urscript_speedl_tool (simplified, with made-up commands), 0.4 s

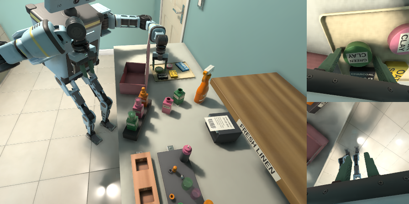R -288 478 647, 0 100 0, -56 0 -83, 30. L 75 711 1041, -2 97 -25, 100 0 -8, 77. Base. Camera 735, 3 72 70, 100 -4 0

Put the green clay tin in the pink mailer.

right: speedl(in_tool([0.000, 0.000, 0.000, 0.00, 0.00, 0.00]), a=5)
right: rq_move(185)
left: speedl(in_tool([0.000, 0.000, 0.000, 0.00, 0.00, 0.00]), a=5)
left: rq_move(129)
set_base([0.000, 0.000, 0.000])
